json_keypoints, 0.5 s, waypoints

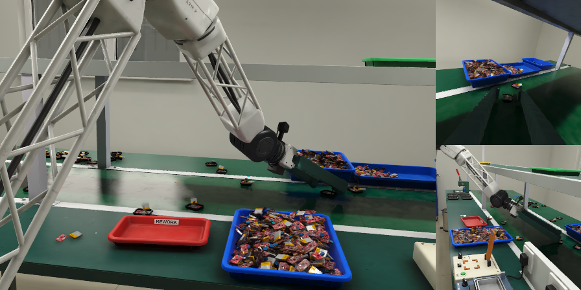R 1072 -555 792, 73 -53 -44, -58 -81 0, 71. Camera -214 -412 1136, 97 16 -18, 16 -99 3
{"arm": {"points": [984.1, -492.2, 844.7, 1098.4, -518.2, 792.3, 1045.0, -592.3, 792.2]}}

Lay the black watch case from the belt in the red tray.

{"arm": {"points": [993.5, -497.6, 837.3, 1108.0, -522.7, 784.8, 1055.3, -597.2, 784.8]}}
